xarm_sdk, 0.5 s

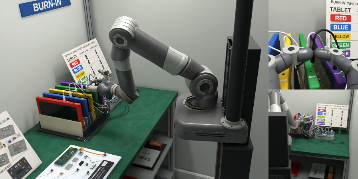R 656 -235 254, 90 -43 4, -44 -90 2, 0, tips 0 -13 158, 30 95 176, 0 11 161, -30 101 174. Base. Camera 108 1139 854, 19 -89 -41, -98 -19 -6
arm.set_servo_cartesian([655.9, -234.8, 254.2, 27.3, -87.6, 127.0])
arm.set_gripper_position(1)
arm.move_thumb(0.0, -12.5, 158.3)
arm.move_index(30.3, 95.2, 175.9)
arm.move_middle(0.0, 11.1, 160.7)
arm.move_ring(-30.3, 101.2, 173.7)
base.move(0.0, 0.0, 0.0)

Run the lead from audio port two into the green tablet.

arm.set_servo_cartesian([654.8, -232.2, 244.5, 27.5, -87.6, 126.8])
arm.set_gripper_position(0)
arm.move_thumb(0.0, 3.5, 146.9)
arm.move_index(30.3, 94.9, 176.1)
arm.move_middle(0.0, -14.5, 142.1)
arm.move_ring(-30.3, 94.6, 175.7)
base.move(0.1, -0.1, 0.0)
